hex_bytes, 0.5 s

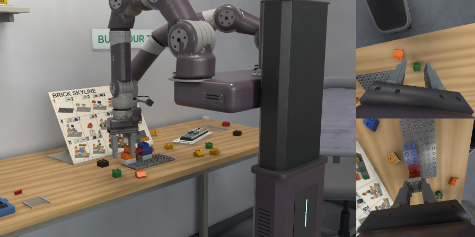R -185 381 1565, -1 100 -1, 68 0 -73, 31. L -185 388 1385, 0 100 1, -93 0 -38, 47. Base. Camera 1261, 0 19 98, 100 1 0

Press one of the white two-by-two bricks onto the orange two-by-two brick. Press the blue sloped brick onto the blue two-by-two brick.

8108048347F4837800FFF800800800800800800811800800800
